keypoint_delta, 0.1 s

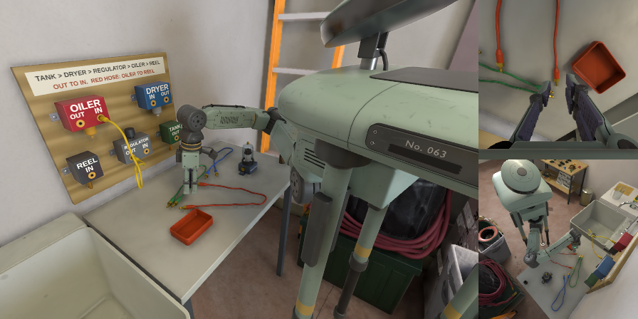R -175 475 667, -12 99 -3, 12 -2 -99, 27. Base. Camera 577, -1 49 87, 100 1 0

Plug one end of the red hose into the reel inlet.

R503531502499501499502501499 B500500500
